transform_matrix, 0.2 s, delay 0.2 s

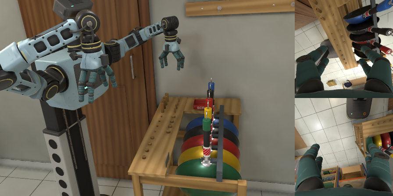R 369 -272 493, 0 0 -100, 0 100 0, 112, tips 19 -66 131, 19 66 131, -19 66 131, -19 -66 131. L 338 391 362, 0 0 -100, 99 -14 0, 80, tips 19 48 131, 19 -49 131, -19 -48 131, -19 49 131. Base. Camera 946 -973 847, -45 80 -40, 88 46 -8
right matrix: -1.000 -0.001 -0.002 0.369 -0.001 1.000 0.000 -0.272 0.002 0.000 -1.000 0.493; gripper: 0.112; thumb: 0.019 -0.066 0.131; index: 0.019 0.066 0.131; middle: -0.019 0.066 0.131; ring: -0.019 -0.066 0.131
left matrix: 0.144 0.990 0.000 0.338 0.990 -0.144 -0.001 0.391 -0.001 0.000 -1.000 0.362; gripper: 0.080; thumb: 0.019 0.048 0.131; index: 0.019 -0.049 0.131; middle: -0.019 -0.048 0.131; ring: -0.019 0.049 0.131
base: 0.000 0.000 0.000

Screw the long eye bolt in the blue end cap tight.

done
